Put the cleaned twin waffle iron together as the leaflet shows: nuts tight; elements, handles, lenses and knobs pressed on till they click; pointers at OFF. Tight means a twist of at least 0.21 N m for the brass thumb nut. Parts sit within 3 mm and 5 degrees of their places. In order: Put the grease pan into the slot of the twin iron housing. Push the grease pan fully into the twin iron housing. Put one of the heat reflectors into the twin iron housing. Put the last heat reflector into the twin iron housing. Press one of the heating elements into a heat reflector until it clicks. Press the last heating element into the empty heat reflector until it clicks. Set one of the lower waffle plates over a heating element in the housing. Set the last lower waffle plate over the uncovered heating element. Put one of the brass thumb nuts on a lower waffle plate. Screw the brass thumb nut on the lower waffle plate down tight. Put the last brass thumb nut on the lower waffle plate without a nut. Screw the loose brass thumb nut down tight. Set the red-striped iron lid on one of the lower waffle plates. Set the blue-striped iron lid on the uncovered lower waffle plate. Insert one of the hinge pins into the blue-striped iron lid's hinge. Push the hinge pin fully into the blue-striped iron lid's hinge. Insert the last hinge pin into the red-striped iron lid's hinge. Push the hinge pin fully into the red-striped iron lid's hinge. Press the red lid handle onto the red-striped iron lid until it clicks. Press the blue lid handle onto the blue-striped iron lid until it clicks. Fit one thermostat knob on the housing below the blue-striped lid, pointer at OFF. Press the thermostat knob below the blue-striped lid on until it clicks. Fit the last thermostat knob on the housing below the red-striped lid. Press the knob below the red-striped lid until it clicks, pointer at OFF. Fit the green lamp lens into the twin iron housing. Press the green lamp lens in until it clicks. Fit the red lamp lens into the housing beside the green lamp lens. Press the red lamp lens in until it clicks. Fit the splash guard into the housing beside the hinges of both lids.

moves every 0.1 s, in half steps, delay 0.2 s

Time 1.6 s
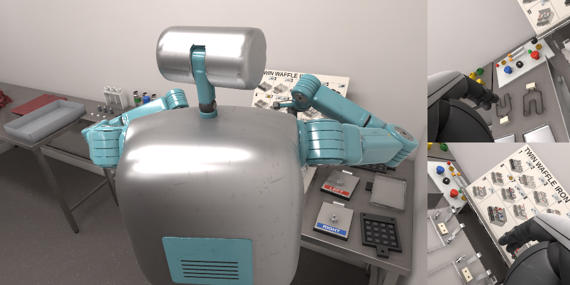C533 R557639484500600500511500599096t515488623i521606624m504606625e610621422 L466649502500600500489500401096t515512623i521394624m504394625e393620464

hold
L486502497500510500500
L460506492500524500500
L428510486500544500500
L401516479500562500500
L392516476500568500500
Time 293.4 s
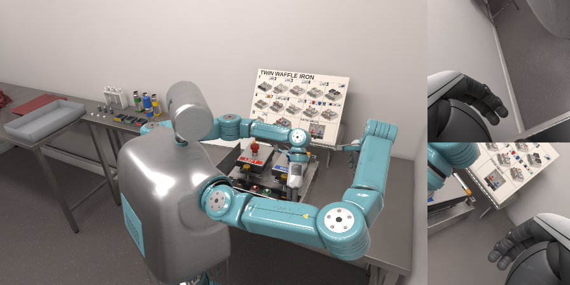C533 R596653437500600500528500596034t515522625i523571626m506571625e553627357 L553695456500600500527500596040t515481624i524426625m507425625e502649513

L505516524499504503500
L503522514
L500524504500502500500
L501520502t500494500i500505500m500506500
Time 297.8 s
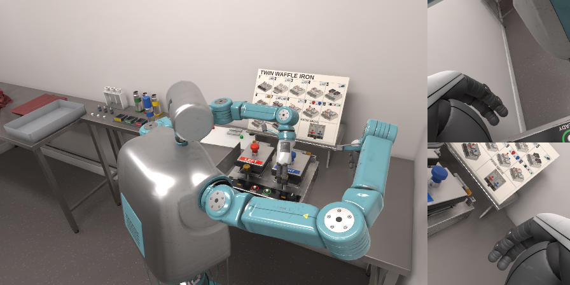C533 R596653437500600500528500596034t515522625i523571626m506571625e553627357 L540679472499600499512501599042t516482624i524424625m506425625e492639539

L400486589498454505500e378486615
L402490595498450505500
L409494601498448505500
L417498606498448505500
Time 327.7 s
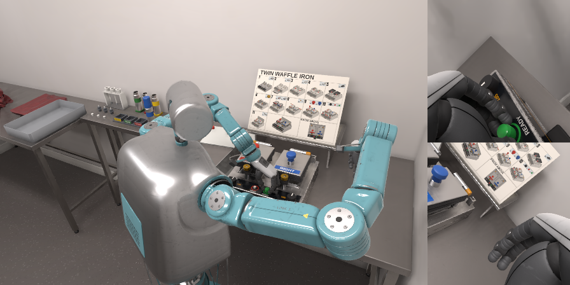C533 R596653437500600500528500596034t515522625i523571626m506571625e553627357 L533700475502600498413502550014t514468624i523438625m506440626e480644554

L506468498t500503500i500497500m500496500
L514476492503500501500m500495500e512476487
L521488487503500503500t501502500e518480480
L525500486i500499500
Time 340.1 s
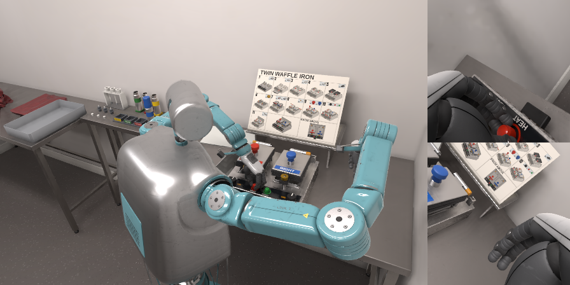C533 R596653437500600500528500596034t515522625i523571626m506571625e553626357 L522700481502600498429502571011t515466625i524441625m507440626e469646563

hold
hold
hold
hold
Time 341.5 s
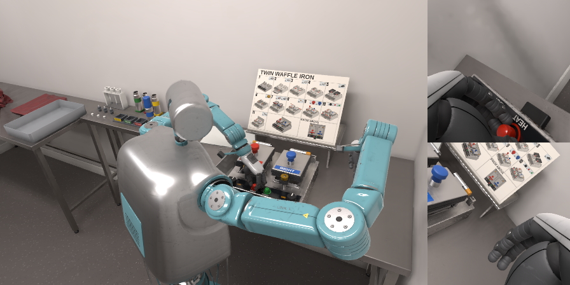C533 R596653437500600500528500596034t515522625i523571626m506571625e553626357 L522700482501600499429502571015t516468625i524438625m507438625e469646563

Lm500498500
hold
L500492500t500499500
L500478500t500498500
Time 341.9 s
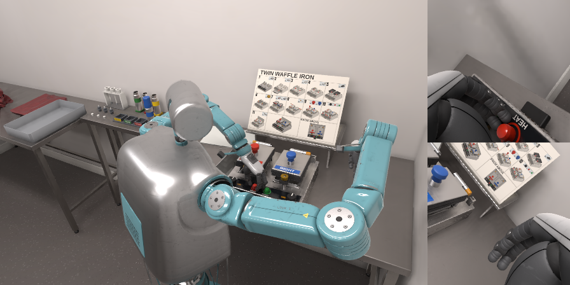C533 R596653437500600500528500596034t515522625i523571626m506571625e553626357 L522700482501600499429502571026t515475624i524434626m507434625e469646563

L499470503
L494470507
L489482511501500502500t500499500
L484496515503500503500
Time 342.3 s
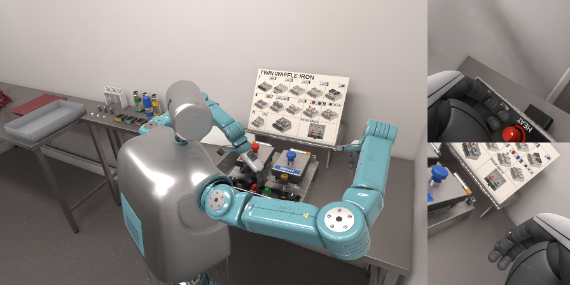C533 R596653437500600500528500596034t515522625i523571626m506571625e553626357 L521696482501600499429502571025t515474624i524434626m507434625e468643564

L488502513
hold
hold
hold
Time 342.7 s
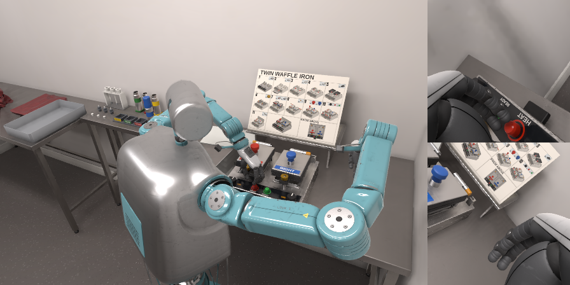C533 R596653437500600500528500596034t515522625i523571626m506571625e553626357 L519695485500600500429500571024t515473624i524434626m507434625e465642565

L500502500
L500506500
L502510499
L502512499
L500510500
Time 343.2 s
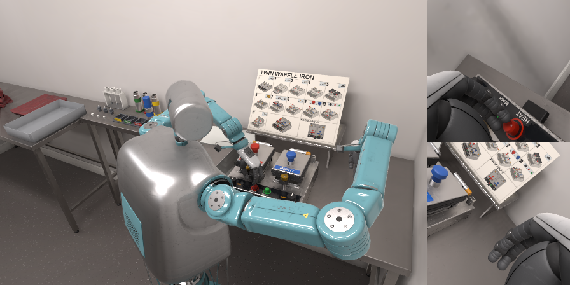C533 R596653437500600500528500596034t515522625i523571626m506571625e553626357 L519695485500600500429500571024t515473624i524434626m507434625e466643565

L498512501
L498516501
L498518501
L499522503m500498501
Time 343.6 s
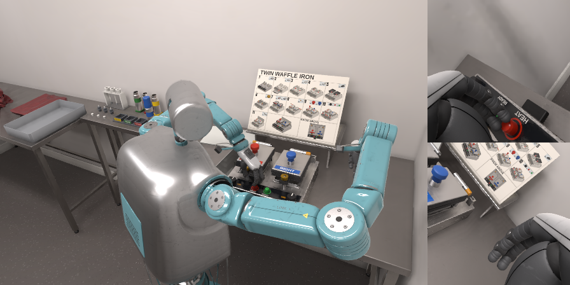C533 R595653437500600500528500596034t515522625i523571626m506571625e553626357 L519696484501600499429501571023t515473624i524434625m506435625e466644565

L497526503i500499500
L495528504
L496530506502498506500i500498501m500496502
L496534506m500496503
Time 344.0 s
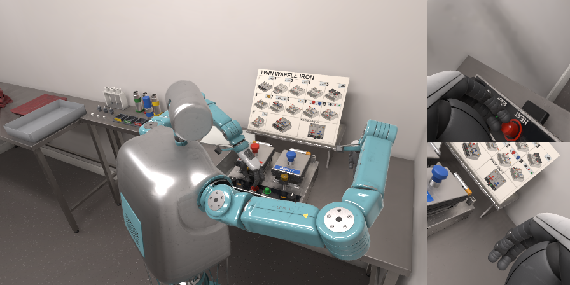C533 R595653437500600500528500596034t515522625i523571626m506571625e553626357 L519697484502600499429503571022t515473624i524435625m506436624e465645565

L501500502500500500500m500495503
L501500502i500497502m501494504
Lm501495503
Li500501500m501500500
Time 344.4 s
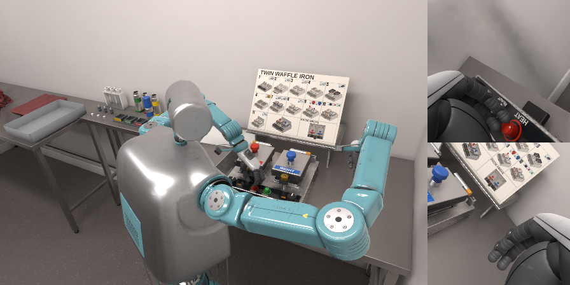C533 R596653437500600500528500596034t515522625i523571626m506571625e553626357 L520697484503600498429504571025t515473624i524433626m506433626e465646565

Lm500502498
Li500501499m499503498
hold
L500494500m499503499
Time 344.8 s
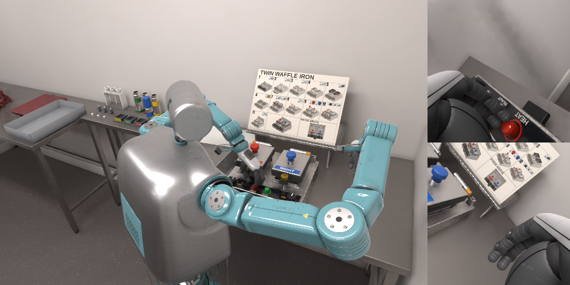C533 R596653437500600500528500596034t515522625i523571626m506571625e553626357 L520697484503600498429503571026t515473624i524433626m507431626e465645565

L500484500m500503499
L500470500
L499458503m501500500
L490444519500498500500
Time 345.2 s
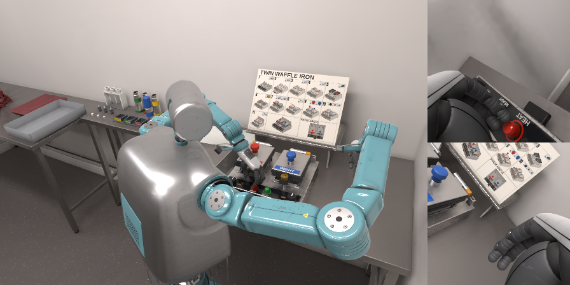C533 R596653437500600500528500596034t515522625i523571626m506571625e553626357 L520695484502600498429503571024t515473624i524434625m506434625e465643565

L479432540500496500500i500501500
L463442570497492499500t500498500m500501500e415468534
L450464595497490499500t500500501i500500501
L444488608497488499500t500498500i500501500
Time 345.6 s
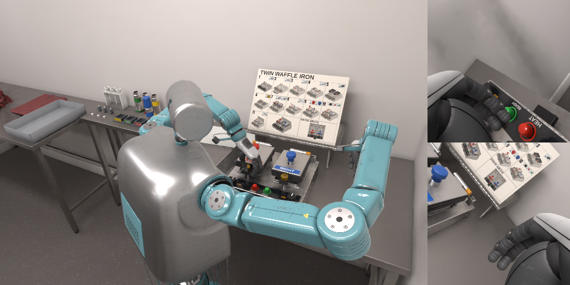C533 R596653437500600500528500596034t515522625i523571626m506571625e553626357 L517682490503600498428503569024t515473624i524434625m507434625e455636570

L441504612499488498500t499500500i500501500
L441520612500488500500t500499500m500500501
L444532608498488501500
L452542595498488501500i500499500
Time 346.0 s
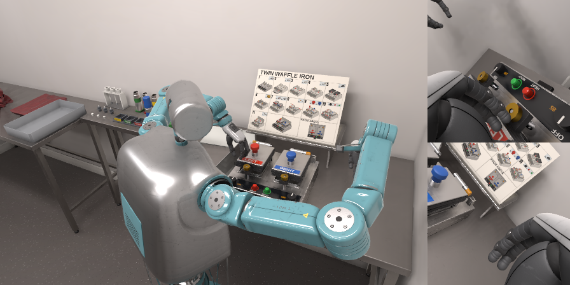C533 R596653437500600500528500596034t515522625i523571626m506571625e553626357 L505680513505600497422506562021t515472624i524435625m507435625e424641575

L460546578500490500500
L474540549
L488530524500498500500
L497518508
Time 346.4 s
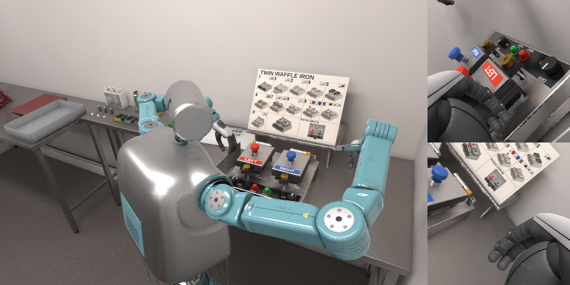C533 R596653437500600500528500596034t515522625i523571626m506571625e553626357 L495689532506600496417507556022t515471625i524435625m507435626e405645572

hold
hold
L501516497502500499500
L501532497
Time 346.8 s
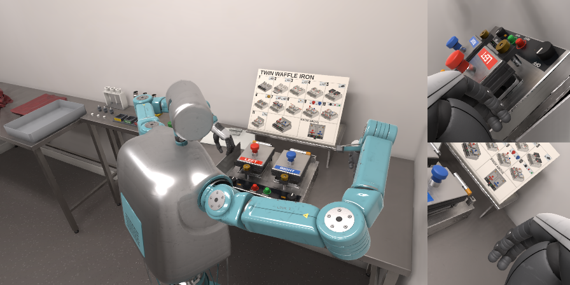C533 R596653437500600500528500596034t515522625i523571626m506571625e553626357 L494692534506600496417507555022t515471625i524434625m507435626e404646572

L499538498
L500536500
L500534500
L500528500
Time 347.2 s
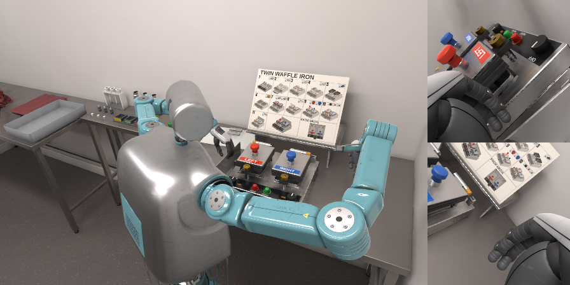C533 R596653437500600500528500596034t515522625i523571626m506571625e553626357 L494699533506600496417507556022t515471625i524434625m507435626e405648572

L500516500
hold
hold
Lt500497500i500503500m500504500
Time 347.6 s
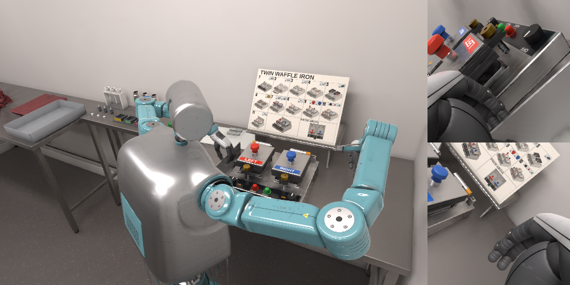C533 R596653437500600500528500596034t515522625i523571626m506571625e553626357 L494703533506600496417507556022t515471625i524434625m507435626e405649572

Lt500494500i500505500m500506500
Lm500506500
Lt500495500i500505500m500506500
Lt500495500i500505500m500506500
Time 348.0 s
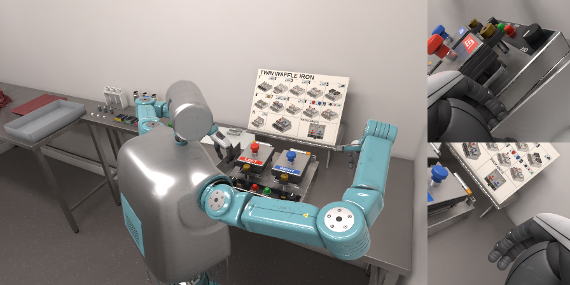C533 R596653437500600500528500596034t515522625i523571626m506571625e553626357 L494703533506600496417507556013t515467625i524438625m507440626e405649572

Lt500495500i500505500m500506499
Lt500495500i500505500m500506499
Lt500495500i500506500
Lt500500499i500506500m500501500
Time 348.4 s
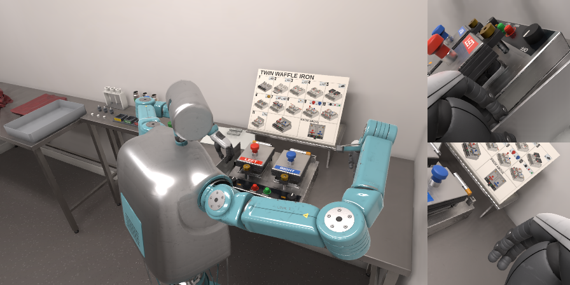C533 R596653437500600500528500596034t515522625i523571626m506571625e553626357 L494703533506600496417507556002t515462625i524444626m507446626e405649572

Lt501488496i499505498m499506497
Lt504467483i496514492m498516490
Lt508451467i494522487m497524484
Lt509449461i494525485m497526481
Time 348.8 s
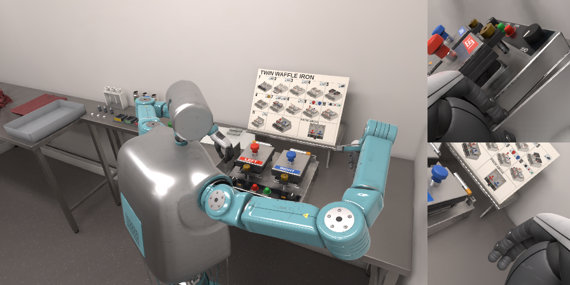C533 R596653437500600500528500596034t515522625i523571626m506571625e553626357 L494703533506600496417507556000t515460624i523447625m506448625e405649572

Lt509450462
Lt509451463i494525485
hold
hold
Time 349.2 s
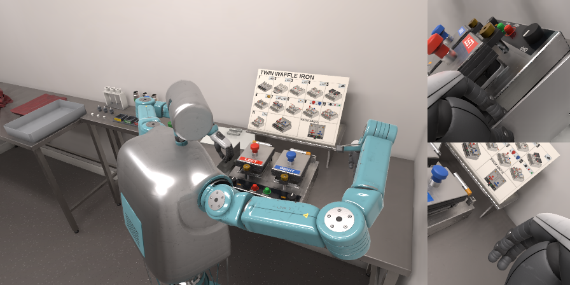C533 R596653437500600500528500596034t515522625i523571626m506571625e553626357 L494704533506600496417507556000t515458623i523447625m506448625e405649572

hold
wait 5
L500480500
L500462500
L500450500e500480500
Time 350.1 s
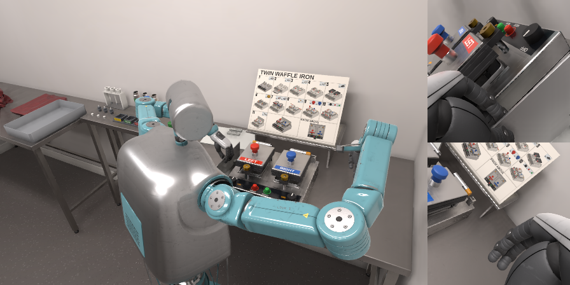C533 R596653437500600500528500596034t515522625i523571626m506571625e553626357 L494702533506600496417507556000t516458623i524447625m506448625e405648572

L502442499
L504424500501498502500
R500500500 L506408500501494502500
L515398500500488500500
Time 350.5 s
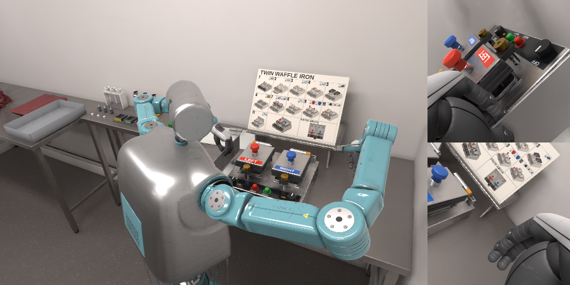C533 R596653437500600500528500596034t515522625i523571626m506571625e553626357 L494689533506600497417507555000t516458623i524447625m506448625e405644572

L524394501500482500500
L539396500500474500500
L552404501500464500500
L563420501500456500500e566450504
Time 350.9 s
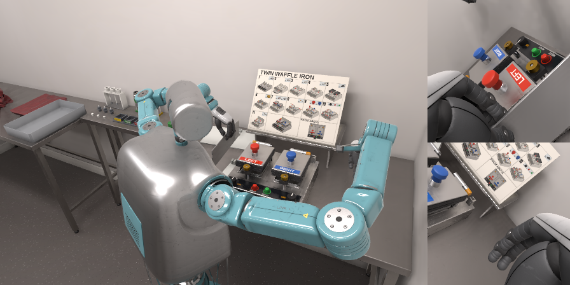C533 R596653437500600500528500596034t515522625i523571626m506571625e553626357 L500667534506600498410506544000t516458623i524447625m506448625e412638574

L566438499499452498500
L569456501499450498500
L569470501500450500500
L569480501502450499500t508452464m497527481
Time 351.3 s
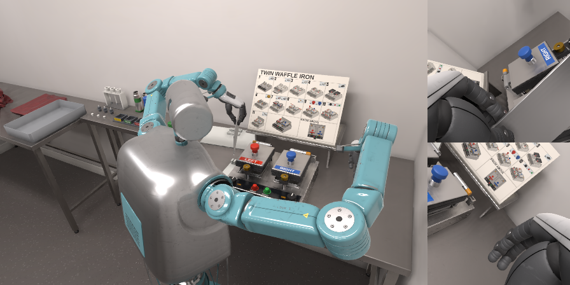C533 R596653437500600500528500596034t515522625i523571626m506571625e553626357 L514653534507600499401507511000t516458623i524447625m506448625e427628574

L569490501501450497500
L569498501499450498500
L570504502500450500500e578468469
L570512502502450499500e582474463
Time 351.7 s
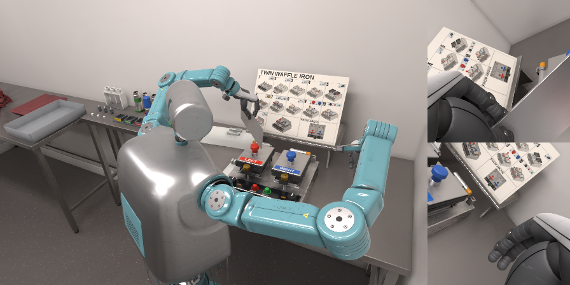C533 R596653437500600500528500596034t515522625i523571626m506571625e553626357 L529650534506600502404507474000t516458623i524447625m506448625e444621569

L569518501502450499500e581480459
L569526501501450497500
L569534501501450497500
L569546501500452500500
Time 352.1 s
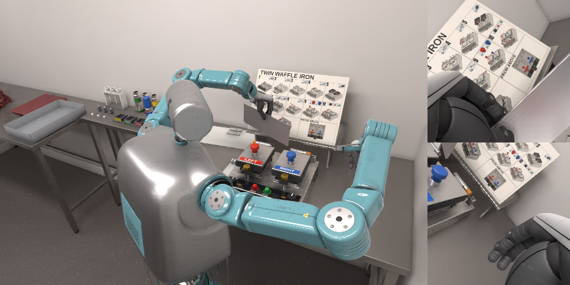C533 R596653437500600500528500596034t515522625i523571626m506571625e553626357 L544654534505600505420507440000t516458623i524447625m506448625e462616560

L567554501500454500500
L555560502500462500500
L537560500502472499500
L520548501500484500500e527522481
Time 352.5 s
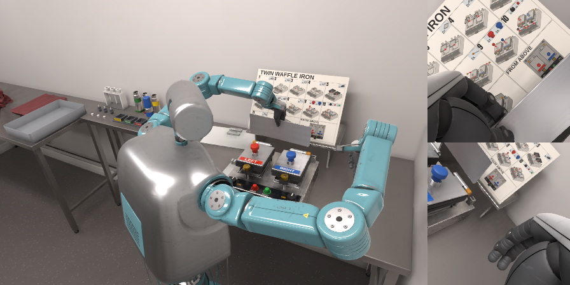C533 R596653437500600500528500596034t515522625i523571626m506571625e553626357 L558665534503600506444507417000t516458623i524447625m506448625e479620549

L507530502e510510494
L500514500e502502499
hold
hold
